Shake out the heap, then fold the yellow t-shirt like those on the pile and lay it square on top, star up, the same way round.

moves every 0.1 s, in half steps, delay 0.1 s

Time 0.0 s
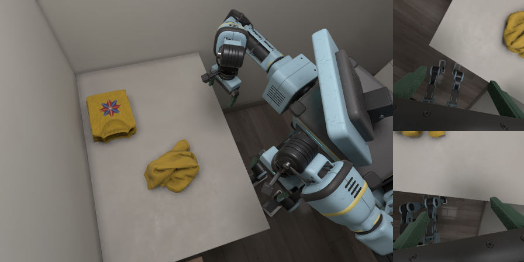C563 R544712398499600500440500580110e557688468 L570691307500600500440500580110e627650257

hold
R488498501499504502500
R470498499497508505500
R452496499498514510500
R436494499497518512500
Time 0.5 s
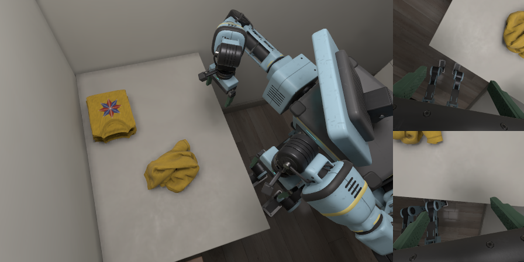C563 R539712398497600499444499583110e557688467 L570691307500600500440500580110e627650257

R428494497496522514500
R423494499496522514500
R420492500495524515500
R421492498495524515500
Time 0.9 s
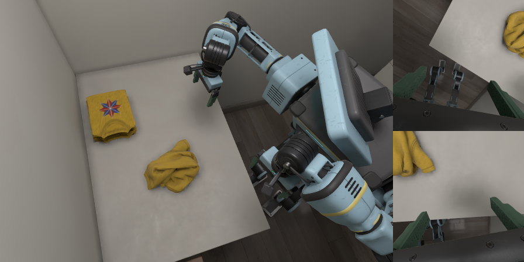C563 R523710398487599497458498591110e554689465 L570691307500600500440500580110e627650257

R421492498497524516500
R420492500497524516500e484498483
R420492500495524515500e485492484 Le502498501
R421492498495522515500e486492482
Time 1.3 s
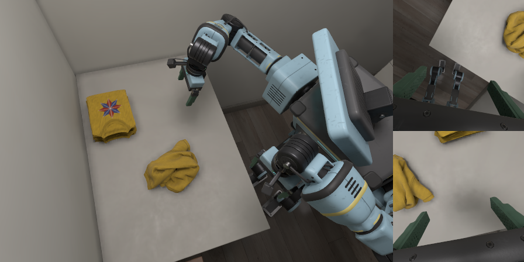C563 R506708398476597497476497597110e550689462 L570691307500600500440500580110e628650257

R419490499494524517500
R431492500496520514500
R447494499497516512500
R461496499498512510500
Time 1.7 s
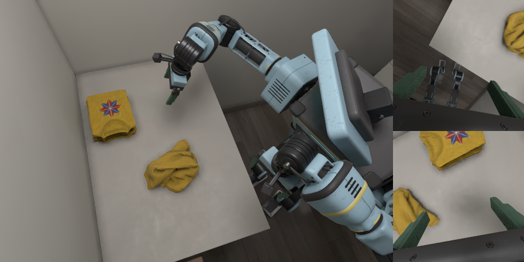C563 R490707398466594498492499600110e547687458 L570691307500600500440500580110e628650257

R476498500
R491498500499502502500
R498500499
R500500500
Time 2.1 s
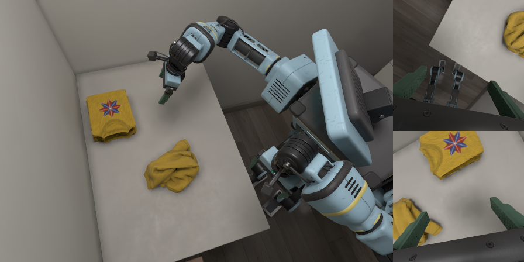C563 R485706398463593498496500600110e545687456 L570691307500600500440500580110e628650257

hold
L507504494500504500500
L515510487500510500500
L526514477500518500500
L535518472500524500500
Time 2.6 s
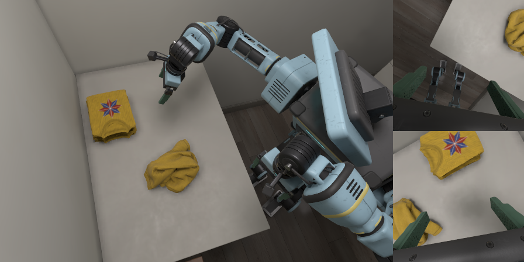C563 R485706398463593498496500600110e545687456 L571692305500600500443500582110e629651255

L540522468500526500500
L540524466500528500500
L540524466500528500500
L543524465500528500500
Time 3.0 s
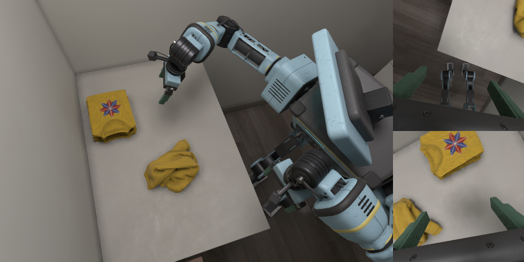C563 R485706398463593498496500600110e545687456 L579697299500600500460499592110e635655245

L543524465499528497500
L543524465499528497500e536518466
L543524465500530500500e540518466
L543524465500530500500
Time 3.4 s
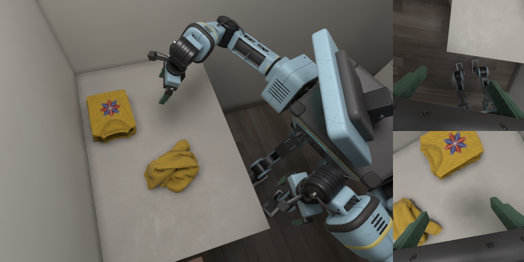C563 R485706398463593498496500600110e545687456 L589702291500600500481500598110e643660236

L543524465500528500500
L541524464498528499500
L540524466498528499500
L542524467501528498500
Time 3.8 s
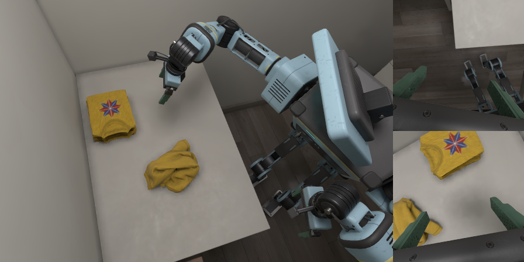C563 R485706398463593498496500600110e545687456 L599707283499600500504500600110e653666229

L540522468501526498500
L536520471500524500500
L529516476500520500500
L521512483498514499500e528504491
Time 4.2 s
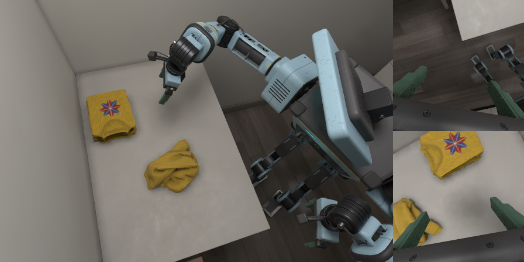C563 R485706398463593498496500600110e545687456 L607712276500600500524500597110e663672223

L511508490498508499500e518500495
L504502495
hold
hold
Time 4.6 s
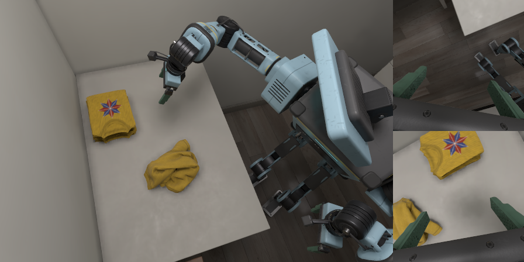C563 R485706398463593498496500600110e545687456 L610714273500600500531500595110e667673222

hold
L498500504500508500500
L496500505500516500500
L495500506500522500500
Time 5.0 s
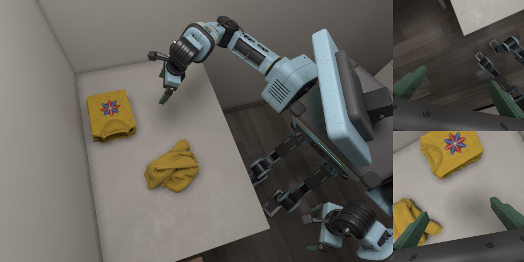C563 R485706398463593498496500600110e545687456 L610714274500600500535500594110e666673222

L495500506500526500500
L494500508500530500500
L494500508500532500500
L494500508500532500500
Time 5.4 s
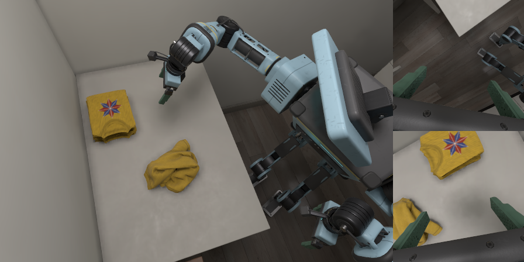C563 R485706398463593498496500600110e545687456 L609714275500600500554500584110e664674222

L494500508500532500500
L493500510500532500500
L493500510500532500500
L494502508501532498500e489498504
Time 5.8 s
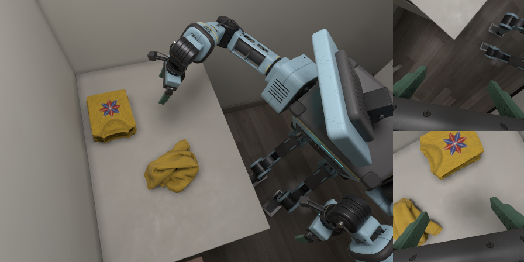C563 R485706398463593498496500600110e545687456 L607714277500600500573500568110e661675223

L494502508500530500500
L494500508500528500500
L497500507500526500500
L497500505500520500500
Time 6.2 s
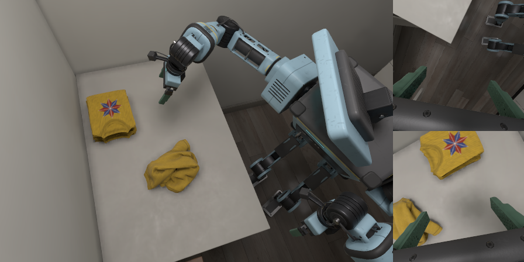C563 R485706398463593498496500600110e545687456 L606714279500600500587500550110e658676224

L498500504500514500500
hold
hold
hold
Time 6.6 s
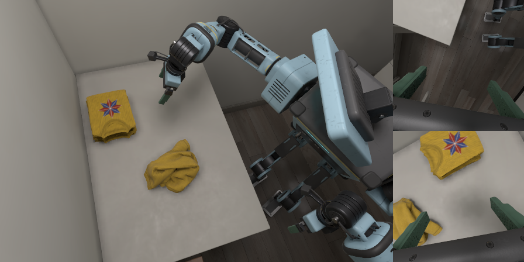C563 R485706398463593498496500600110e545687456 L606714280500600500590500543110e657676224

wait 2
R501500503500502500500
R502500505
R501498507
R500498509
R500500509503502499500
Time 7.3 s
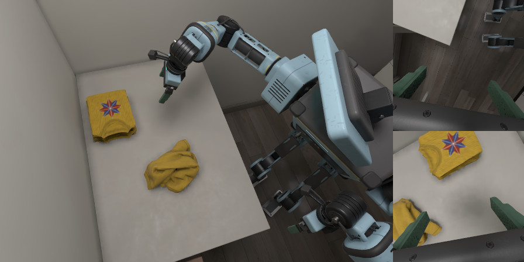C563 R486706399463593498497500600110e546687457 L606714280500600500590500543110e657676224

R502500510
R501500512501502498500e508494506 L498500499
R502500514e510494507
R502502514500502500500e510498507
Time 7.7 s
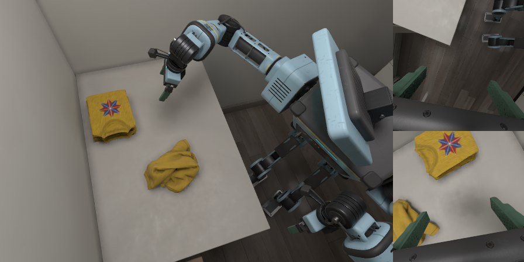C563 R486706401464593500498499600110e546687458 L606714280500600500590500543110e657676224

R504502515501504498500e509502509
R503500517e510498507
R505504518501504498500e511500510
R505506518499504497500e511504510
